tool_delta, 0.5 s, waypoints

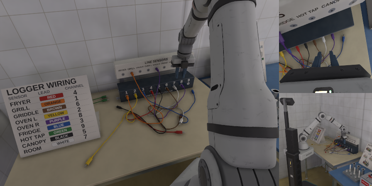R 210 415 729, -1 99 12, 100 1 2, 27. Base. Camera 568, -3 58 81, 100 5 0

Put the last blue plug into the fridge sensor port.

R517608607498501511500 B500500500
